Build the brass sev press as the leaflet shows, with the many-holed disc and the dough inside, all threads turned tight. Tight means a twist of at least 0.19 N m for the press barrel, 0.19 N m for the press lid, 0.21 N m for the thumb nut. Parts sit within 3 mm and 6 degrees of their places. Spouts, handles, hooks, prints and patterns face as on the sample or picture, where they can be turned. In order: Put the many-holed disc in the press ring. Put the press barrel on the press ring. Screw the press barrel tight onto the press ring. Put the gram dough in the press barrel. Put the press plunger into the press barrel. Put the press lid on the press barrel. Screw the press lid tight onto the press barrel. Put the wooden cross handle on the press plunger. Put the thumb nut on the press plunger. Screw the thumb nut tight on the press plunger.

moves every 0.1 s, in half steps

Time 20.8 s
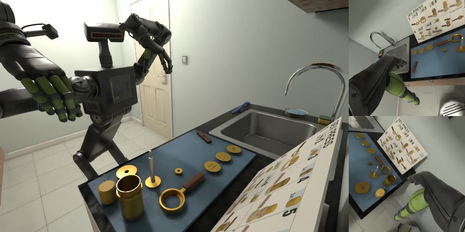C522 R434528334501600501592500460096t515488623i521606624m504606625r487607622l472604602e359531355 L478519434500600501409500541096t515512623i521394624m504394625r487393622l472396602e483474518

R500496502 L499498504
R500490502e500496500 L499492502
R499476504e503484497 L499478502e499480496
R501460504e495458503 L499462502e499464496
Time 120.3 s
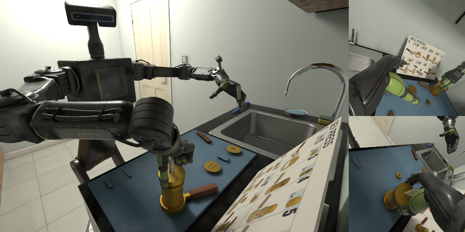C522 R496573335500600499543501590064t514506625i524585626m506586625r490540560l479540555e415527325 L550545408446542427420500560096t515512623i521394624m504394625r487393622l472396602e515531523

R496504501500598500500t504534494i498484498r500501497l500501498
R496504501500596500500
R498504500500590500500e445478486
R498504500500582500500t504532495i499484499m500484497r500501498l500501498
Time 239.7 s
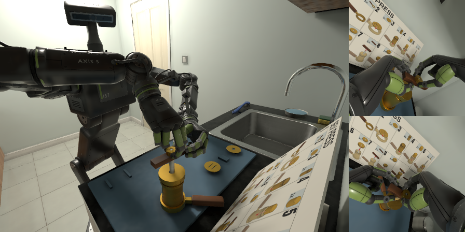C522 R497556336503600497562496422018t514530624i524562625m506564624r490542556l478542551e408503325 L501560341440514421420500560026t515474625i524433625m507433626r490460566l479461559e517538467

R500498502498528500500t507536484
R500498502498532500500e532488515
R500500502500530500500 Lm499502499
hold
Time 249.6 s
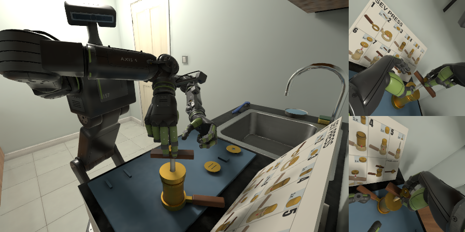C522 R496556337502599489497489401018t517531624i525567626m506562624r490543556l478542551e426500334 L511560353440514421420500560044t515482625i524424625m506424625r490460566l479461559e519543480

R501490494504500501500
R502486491509500504500
R502488491511500504500
R501490496
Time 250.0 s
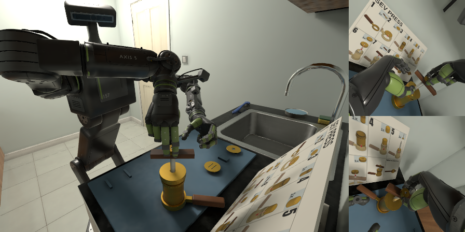C522 R496555335500600493497493400018t515532623i525567625m506562624r490543556l478542551e426500334 L511560352440514421420500560044t515482625i524424625m506424625r490460566l479461559e519543480

R500492498502500500500
hold
hold
R498494500510504498500
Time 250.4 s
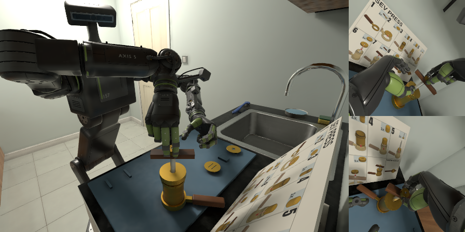C522 R497554335499600495497495400018t515532623i525566625m506562624r490543556l478542551e425500334 L510560352440514421420500560044t515482625i524424625m506424625r490460566l479461559e519543481

R495494497516508498500
R495494497512506499500
hold
R497500503
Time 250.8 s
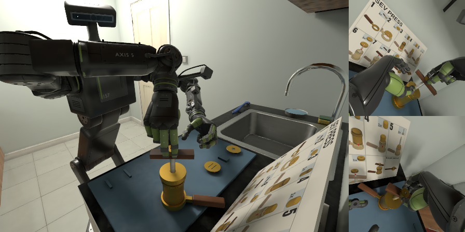C522 R496554334500600503493503400018t514532623i525566625m506562625r490543556l478542551e424501333 L511560352440514421420500560044t515482625i524424625m506424625r490460566l479461559e519543481

R497504503
hold
hold
hold
Rt503519494i497489497m500494498
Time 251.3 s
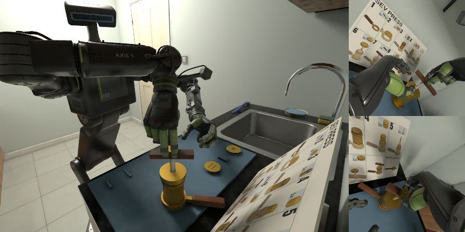C522 R496554335500600503493503400018t514531623i525566625m506562624r490543556l478542551e424501333 L511560353440514421420500560044t515482625i524424625m506424625r490460566l479461559e519543481

Rt501506498i499496499m500498499
Rt500499500i500501500m500501500
Rt500497500i501503500m500504500
R498498500t500496500i501506500m500506501
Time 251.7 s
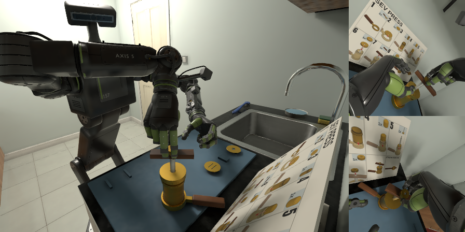C522 R496555335500600503493503400024t514527624i525568625m506564624r490543556l478542551e424501333 L511560353440514421420500560044t515482625i524424625m506424625r490460566l479461559e519543480

Rt500490500i500510500m500513501r500498503l500498503
Rt501490500i499506500m500510501r500499503l500499503
Rt501492500r500498507l501498506
Rt501495500r500500504l501499503
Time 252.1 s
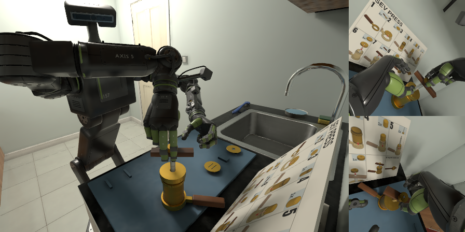C522 R496555334500600503493503400044t515516624i524575625m506575625r490542560l478541554e424501333 L510560352440514421420500560044t515482625i524424625m506424625r490460566l479461559e519543480

Rt501498500r500499503
Rt501502500r500500502l500500502
Rt500504500r500500502
Rr500500502
Rr500500502l500500502
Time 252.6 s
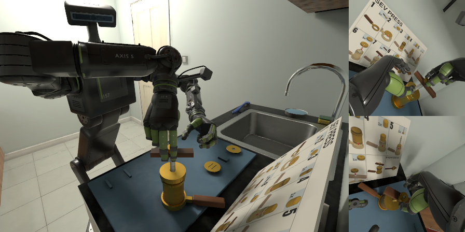C522 R496555334500600503493503400043t515517624i524575625m506575625r490541564l478540558e424501333 L510560353440514421420500560044t515482625i524424625m506424625r490460566l479461559e519543481

R499496502
R499492504492500500500r500499501
R500488508486500501500t500502500r500499501l501499501e514480515
R499488506492500502500e509476514
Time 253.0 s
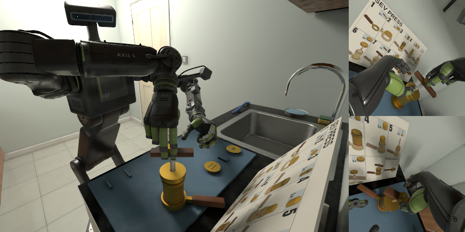C522 R496554335500600498493498400042t515518624i524575625m506575625r490540566l478539559e425499334 L510560352440514421420500560044t515482625i524424625m506424625r490460566l479461559e519543481

R499488504504500499500e499484506
R498492500t500501500e499494502
Rt500499500
Rt500499500
